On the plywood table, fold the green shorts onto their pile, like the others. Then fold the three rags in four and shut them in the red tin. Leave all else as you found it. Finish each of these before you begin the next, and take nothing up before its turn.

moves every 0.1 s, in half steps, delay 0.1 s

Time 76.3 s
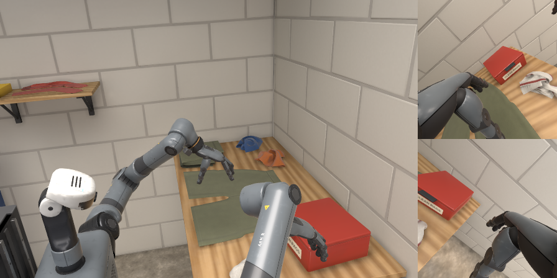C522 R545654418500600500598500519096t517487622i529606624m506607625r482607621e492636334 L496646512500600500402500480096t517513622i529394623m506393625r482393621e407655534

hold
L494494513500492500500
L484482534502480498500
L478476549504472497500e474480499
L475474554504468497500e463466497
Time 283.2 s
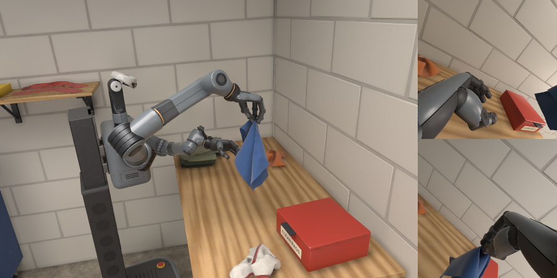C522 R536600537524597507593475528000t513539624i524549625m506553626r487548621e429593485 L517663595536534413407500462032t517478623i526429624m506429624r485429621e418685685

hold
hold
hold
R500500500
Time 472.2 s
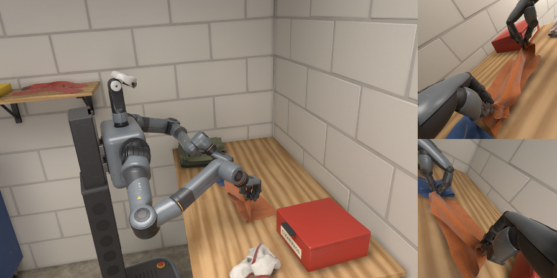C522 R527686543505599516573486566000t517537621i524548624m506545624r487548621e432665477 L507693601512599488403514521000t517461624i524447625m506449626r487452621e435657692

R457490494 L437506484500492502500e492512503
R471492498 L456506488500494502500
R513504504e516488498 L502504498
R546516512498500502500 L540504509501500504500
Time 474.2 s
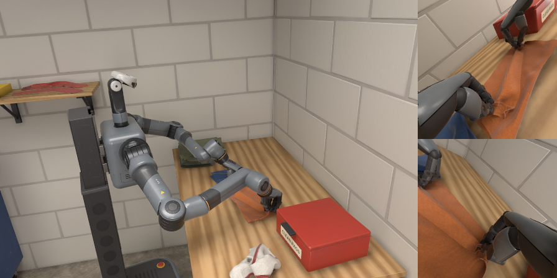C522 R552707549497600509574496567000t517538621i524548624m506545624r487548621e457665487 L522707603502600490401504514000t517461624i524447625m506449627r487452621e440659684

hold
R500500500
hold
hold
hold
R500498500
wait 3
L498498500
R500492500 L498492500
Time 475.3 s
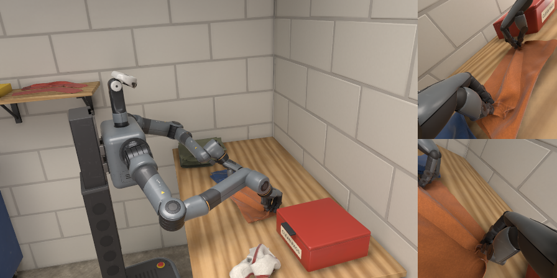C522 R552707549497600509574496567000t517538621i524548624m506545624r487548621e457665487 L522707603502600490401504514000t517461624i524447625m506449627r487452621e440659684

R500484500500502500500 L500484500502498500500
R494472501497508496500 L502472500504490499500
R488462504495516493500 L503462496508480497500
R483454508495520491500 L505454491511476494500
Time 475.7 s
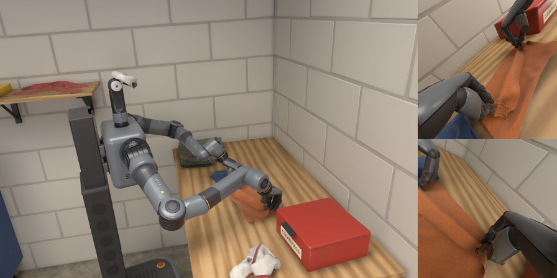C522 R551703549500600508577495564000t517538621i524548624m506545624r487548621e455663485 L522703603503600492400504509000t517461624i524447625m506449627r487452621e442657682

R485454508494518489500 L503454490513478494500
R491472505495510493500 L503470496510486497500
R496490503
hold
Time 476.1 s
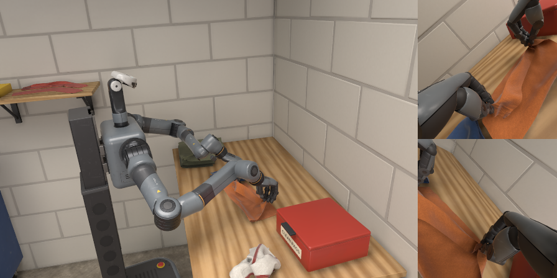C522 R549695550506600504583493556000t517538621i524548624m506545623r487548621e453662483 L523695602507600501400507496000t517461624i524447625m506449626r487452621e446654678

hold
hold
hold
L498500498
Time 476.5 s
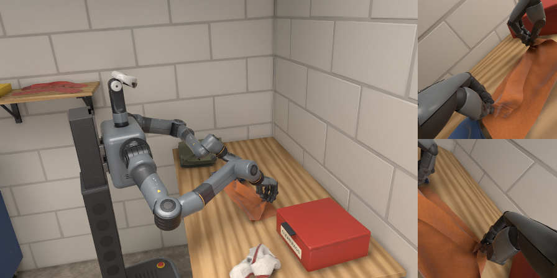C522 R549695550506600504582493556000t517538621i524548624m506545623r487548621e453662483 L523695602507600501400507496000t517461624i524447625m506449626r487452621e445654678

hold
hold
hold
R499524494505492505500 L488524502492512503500e487508520
R501548490507486509500 L478548505488522504500e473520536
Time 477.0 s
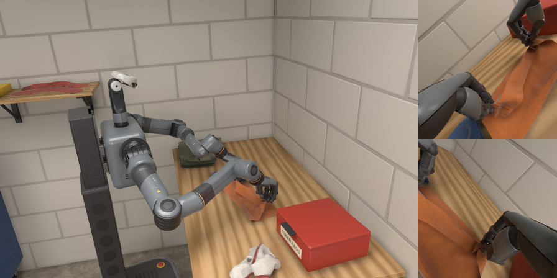C522 R549697550504600505581493558000t517538621i524548624m506545623r487548621e453662483 L522697601506600498400506500000t517461624i524447625m506449626r487452621e445655679

R509556495506486511500 L487556510488524504500e472524532
R520550499503488510500 L501548508491520505500e480518519
R516530498503494506500 L505530505495512505500e491510507
R506510499 Le496502503
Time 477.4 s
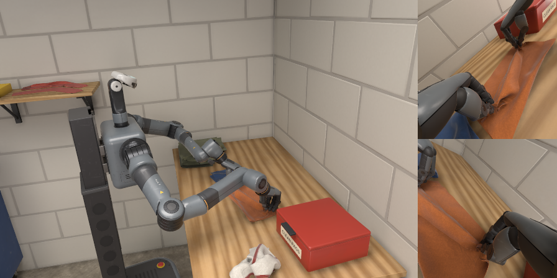C522 R551707549497600509576497564000t517538621i524548624m506545624r487548621e456665486 L520707603502600491401503514000t517461624i524447625m506449627r487452621e440659684

L498500500
hold
hold
hold
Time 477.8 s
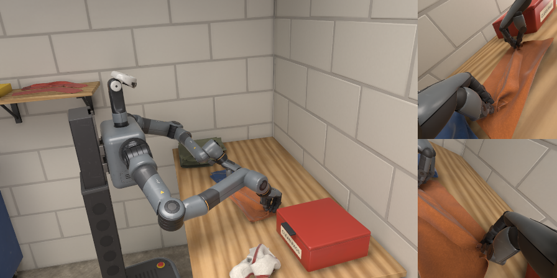C522 R551707549497600509577496564000t517538621i524548624m506545624r487548621e456665486 L520707603502600491401503514000t517461624i524447625m506449627r487452621e440659684

hold
L500500500
hold
hold
Rt504528486i498481490m500494495r500502500 Lt505464480i498521489m500513492r500498500
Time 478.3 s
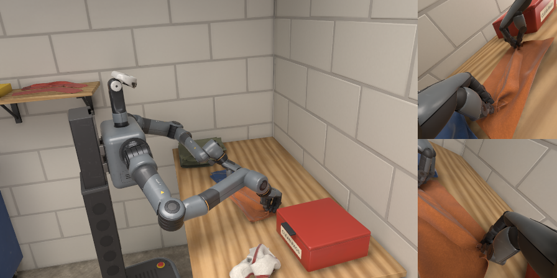C522 R551707549497600509577496564000t517538621i524548624m506545624r487548621e456665486 L520707603502600491401503514000t517461624i524447625m506449627r487452621e440659684

Rt502512495i500498497m500507499r499512501 L500498500t502484492i500505496m500499497r499488501
R500498498t500491501i502519502m500525503r498521501 Lt500510499i502484501m500485499r498479501
Rt500482502i502519500m500526501r498525501 Lt500520500i501484499m500483499r498475501
Rt500478503i502523499m500521500r499515499 Lt500524501i502481499m500484498r499485499
Rt500487502i501512499m500509499 L500498500t500514501i501490499m500489499
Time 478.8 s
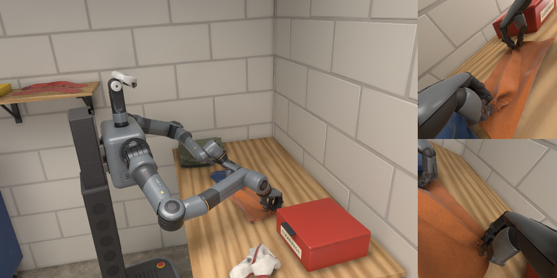C522 R551707549497600509577496564022t517528622i525565625m506568625r485570622e456665486 L520707603502600491401503514021t517471623i525434625m506434625r485430622e440658684

R500494502t500496501m500503500 L500492500m500495499
R498484502 L500484500500498498500i500500501m500498501
R494472503499504496500i500499501 L500474498504490497500t500499500
R486462504497508492500 L499462494507482495500
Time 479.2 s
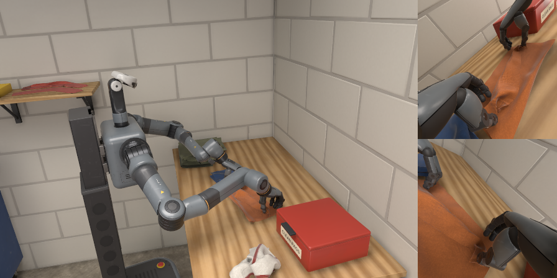C522 R551705549498600509577496564037t517520624i526574624m506574624r485573621e456664485 L521705603503600491401504512037t517480624i526426624m506427624r485427621e441658683

R479458507492514489500 L500458486509474495500
R475460511492516489500 L502462484512470496500
R483476510495510493500 L500476488510480499500
hold
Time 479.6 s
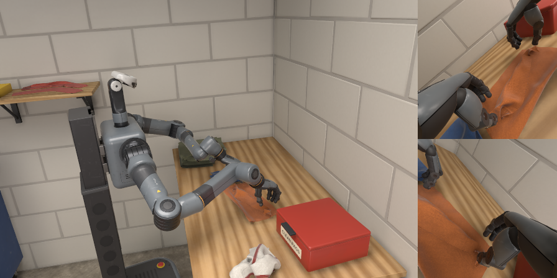C522 R547696551506600504582493556037t517520624i526573625m506574624r485573621e452662483 L521697600507600499400507494036t517480623i526427625m506427625r485427621e446655677

L502500502
R500500500
R498500500t500504500i500496500m500497500r500497500 L498500498t500497500i500503500m500503500r500503500
R487506506502492502500t500509500i499490500m500492500r501492500 L492508487498494500500t500492500i499509500m500509500r501508500
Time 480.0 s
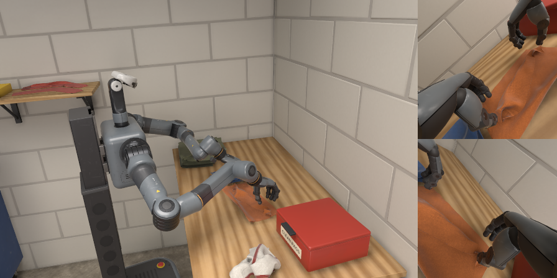C522 R547696551506600503583493556037t517520624i526573625m506574624r485573621e452661483 L521696600507600501400507493036t517480623i526427625m506427625r485427621e446655677

R478516513503482504500t500512500i499493500m500488500r501489500 L487516478496488501500t500488500i499511500m500512500r501511500e506508483
R474518516503478504500t500505500i499493500m500495500r500495500 L484518474494484501500t500491498i500506499m500503499r501506500
R474518516503478504500t500505500i500496500m500495500r500495500 L484518472494484499500t500501500i500502500m500502500r500501500
R474518514503478504500t500504499i500495499m500499500 L482520472496484501500t500498500i500502500m500502500r500502500
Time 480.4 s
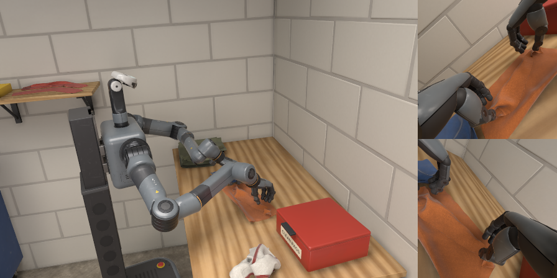C522 R542699554503600506575494566018t517530624i525564625m506564625r486564621e451662482 L518699596507600498402506484016t517469623i525437624m506436624r486436621e447658672

R474520514503480504500t501512497i499492498m500496499 L484518474496486501500t500500501m500504500
R485520508503488504500t500502499i500498499m500499500 L490520483t500497501
R495522505t499498500i500502500m500499500 L497522494t501491498i499506498m500504499
R500522502 L500524500t502479493i499513496m500507498
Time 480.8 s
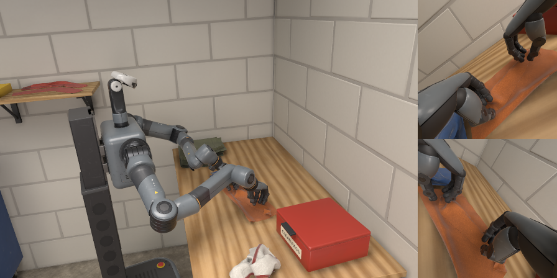C522 R538704556500600508567494574007t518537622i525558624m506561624r486561621e450663482 L516704591507600496403506476013t517469624i525439625m506439625r486438621e447661669

R500522500 L500522502t499500500i500499500m500499500
Lt499507502m500497501
L500504500500498500500t499510503m500496501
R500500500
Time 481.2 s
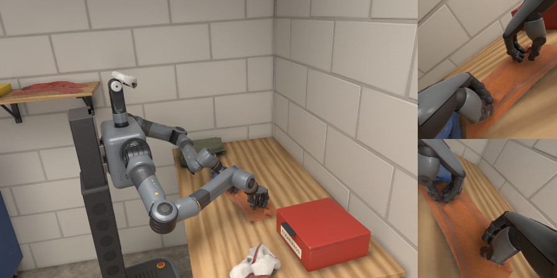C522 R538707556500600508567494574012t517533623i525561624m506561624r486561621e450664482 L516707591507600496403506476009t517465623i525440624m506439624r486438621e446662668

hold
hold
R500508502 L498506500
R500514502 L498512500
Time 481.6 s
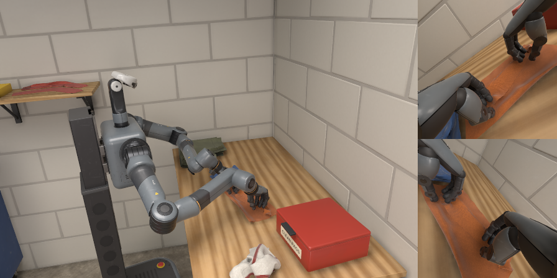C522 R538708556500600508567494574012t517533623i525561624m506561624r486561621e450664483 L516708591507600496403506475012t517467623i525439624m506439624r486438621e446662668

R500510502
hold
Rt501502500i500499500r500496500
Rt501507498i500497499m500498499r500495500
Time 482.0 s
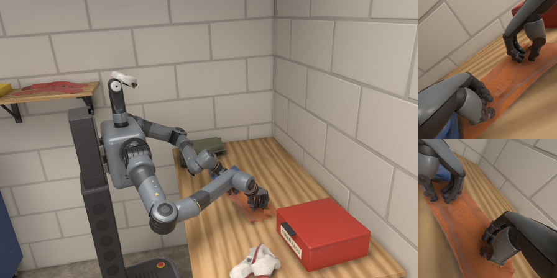C522 R538709556500600508567494574012t516533623i525561624m506561624r486560621e450665483 L516709591507600496403506475012t517467623i525439624m506439624r486438621e446663668

Rt501508498i500496499r500497500 Lt500504500i500497500m500496500r500497500
R502502502t500494502i501508502m500509502r499510503 L504502501t500511500i501492500m500490500r499492500
R503500504498500500500t499467504i503531504m500529504r497531503 L506502501498500502500t500518500i501486500m500482500r499490500
R504500503t500454501i504542501m500544501r497537502 L506502501t500525499i502483500m500477499r499484500
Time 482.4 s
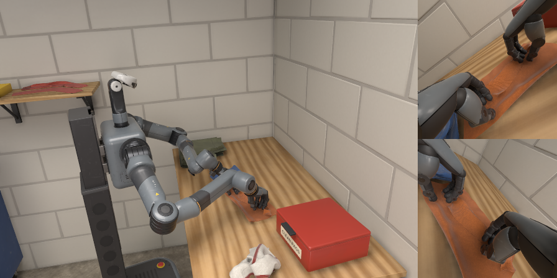C522 R538709557500600507567494574023t517530624i526570627m506569626r486569624e450665483 L516709591506600496403505475027t517474623i525432624m506430624r486432621e446663668

R504504503498500502500t500455497i503534498m500539499r497537497 L506502501t501529498i502482500m500473498r499486500
R504506503t500462492i502520496m500526496 L508502501500500502500t500532496i502482500m500476498r499484501
R504506503t499474491m500509498r499512497 L508502501t500532495i502483500m500485500r498480500
R503502504t500484493m500501500 L506500501t500522496i502483500m500487501r498478499
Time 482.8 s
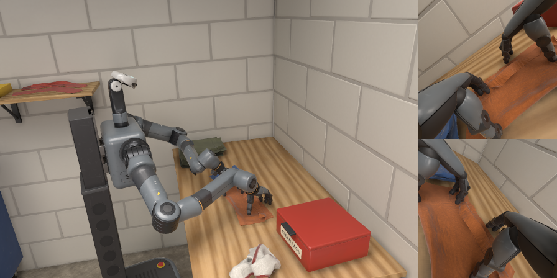C522 R539710558499600507567496574096t517481619i529605624m506609624r482605621e452665484 L518709592505600496403504475089t517510621i528409625m506401623r484412622e446663668

R503498506498498500500t500502501 L506500503t500506500i501488499m500487501r498477497
R505498507t500510504m500498500r500501500 L506500503t499496503m500494501r498481497
R505500505t500511505 L506500501498500502500i500495499m500499501r499493500
R505502505 L506500501t500495502m500503501r500502501e504492499
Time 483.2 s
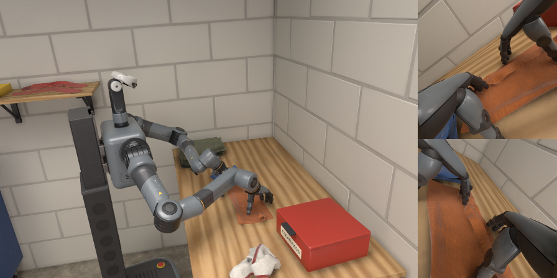C522 R540710559499600506566497575096t517484621i529606623m506607625r482607621e453665485 L519709592504600495403503475096t517516621i529396624m506391624r481387619e447662667

R505500505t500503501 L506500501
R505498505 L506500503r500504501
R505500505 L506500501
R505500505 L508502501
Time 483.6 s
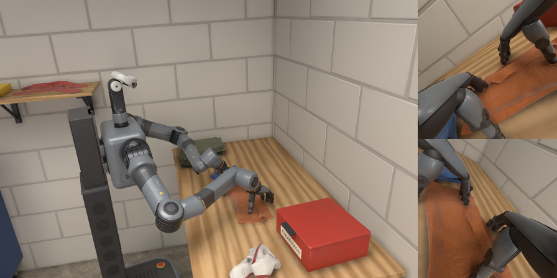C522 R541709560499600506567497575096t517487622i529606623m506607624r482607621e455666486 L520709592504600495403503475096t517513622i529394623m506393625r482393621e447661667

R503500506500500502500 L506502501
R503500506 L506502503
R505500505 L506502503
R507500505 L506502503m500500499
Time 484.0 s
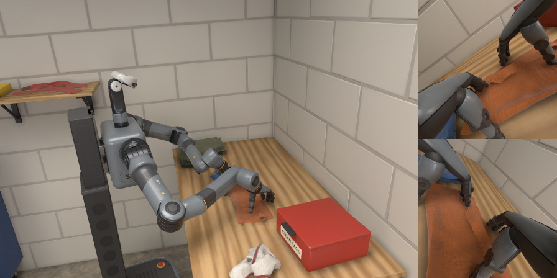C522 R542709561498600506567497575096t517487622i529606623m506607624r482607621e456666487 L522709593504600495403503475096t517513622i529394623m506393625r482393621e447661667

R504502503 L506502501
R504502503 L508502501
R505500505 L508500501
R505500505 L506500503
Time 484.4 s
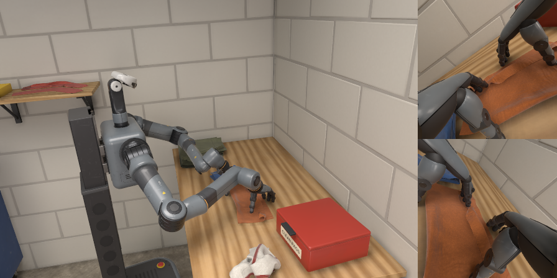C522 R543710562498600506567497575096t517487622i529606623m506607624r482607621e457667488 L523709593504600495403503475096t517513622i529394623m506393624r482393621e448661666

R503500506 L506502503m500499501
R503500506 L506502503
R505500505 L506500501
R507500505 L506502501
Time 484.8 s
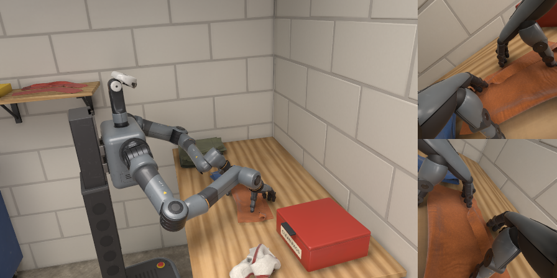C522 R544710563498600506567497575096t517487622i529606623m506607624r482607621e458667489 L525709593504600495403503475096t517513622i529394623m506393625r482393621e448661666

R505500505 L506502501
R505502505 L506502503
R505502505 L506502503
R505500505 L506502501
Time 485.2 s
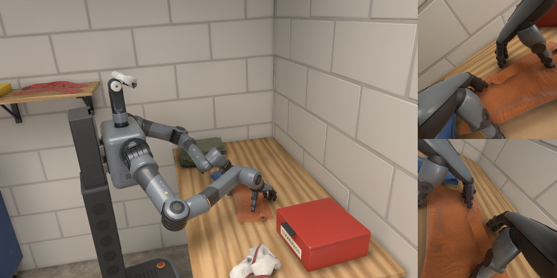C522 R545710564498600506567497575096t517486622i529606623m506607624r482607621e459667490 L526709594504600495403503475096t517513622i529394623m506393625r482393621e448661666

R505500505 L506502501
L504502501
hold
Rt499501500
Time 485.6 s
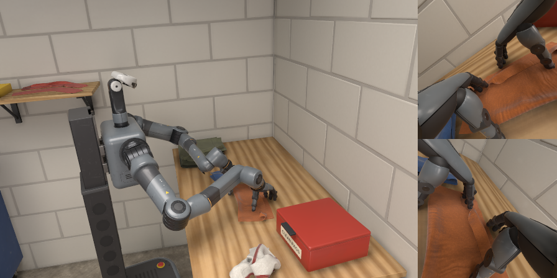C522 R546710565498600506567497575096t517487621i529606623m506607624r482607621e460668490 L527709594504600495403503475096t517513622i529394623m506393625r482393621e448660665

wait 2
Rt500501500
hold
Rt500501500
Rt500501500
Rt500501500
R500492500t500502500 L502494500
R500480500t501503500 L502480500
R500478500t500500501 L500478500m500501500
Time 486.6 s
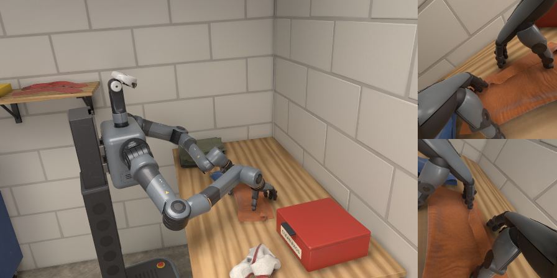C522 R546708565498600506567497575096t517490621i529606623m506607624r482607621e460667490 L527708594504600495403503475096t517513622i529394623m506392625r482393621e448660665

hold
Rt500498500
R500500500t500498499
hold
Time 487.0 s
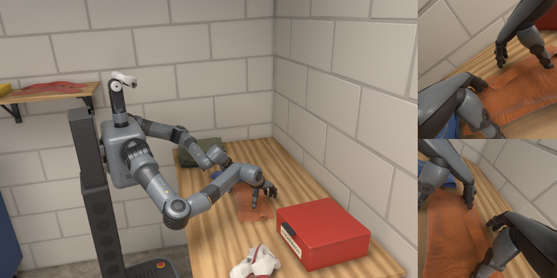C522 R546706565498600506567497575096t517488622i529606623m506607624r482607621e460666490 L527706594504600495403503475096t517513622i529394623m506393625r482393621e448659666

Rt500499500
R500498500500502500500t500510502i499492502m500497500r500497500 L500498500t500498501i500503501m500502500r500503500
R497494496500504498500t500516502i499487502m500491500r501491500 L502494502500504500500t500492502i499508502m500508500r501508500
R495492493500508498500t500517501i498484501m500488500r501488500 L503492504500508500500t500488501i499511501m500512500r501511500
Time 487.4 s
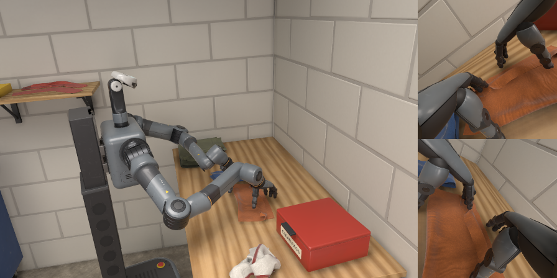C522 R545706564498600506568497574089t517496624i528599625m506603624r482603621e460666489 L527706594504600495403503476096t517511623i529397624m506396625r482397621e449659666

R495490491500510500500t500512500i499488500m500488500r501489500 L503490504500508500500t500487501i499513500m500512500r501511500
R493488491500508500500t500512500i499490500m500488500r501488500 L503488504502508498500i499510499m500512500r501511500
R494488489500508500500t500514500i499488500m500488500r501488500 L504488503500508498500i499511500m500512500r501511500
R495488491500510500500t500517500i499489500m500488500r501488500 L505490505500508500500t499496498i499513500m500512500r501511500
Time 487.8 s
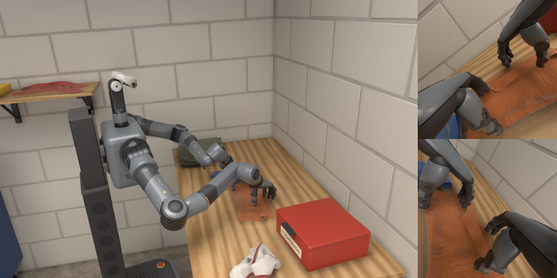C522 R544704562499600506572497569057t517512624i527584625m506588624r484588621e457665487 L528704595504600495402503483069t517497624i527412624m506412625r484411621e448658668

R495490491500510500500t500513500i499489500m500488500r501488500 L505492505500508500500t499491499i499513500m500512500r501511500
R493494493500508500500t500509500i499488500m500488500r501488500 L505494505500508500500t500489500i499512500m500512500r501512500
R493496493500508500500t500508500i499487500m500488500r501488500 L504496503500508500500t500488500i499512500m500512500r501512500e499490510
R493496493500510500500t500507500i499492500m500488500r501488500 L504496503500508500500t500489500i499512500m500512500r501512500
